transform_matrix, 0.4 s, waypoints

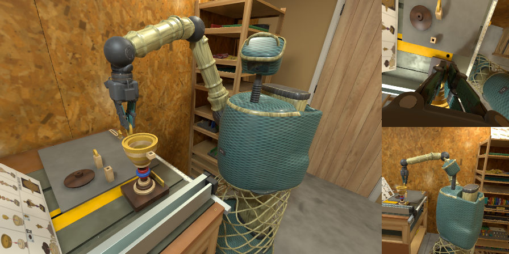R 657 59 1153, 1 -3 -100, -93 -37 0, 8. Base. Camera 657 668 1401, -34 -84 -41, -93 36 4
matrix: 0.368 -0.930 0.011 0.657 -0.930 -0.368 -0.027 0.059 0.029 -0.001 -1.000 1.153; gripper: 0.008
base: 0.000 0.000 0.000

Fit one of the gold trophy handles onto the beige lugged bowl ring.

matrix: 0.375 -0.926 0.028 0.657 -0.926 -0.376 -0.029 0.060 0.037 -0.015 -0.999 1.146; gripper: 0.000
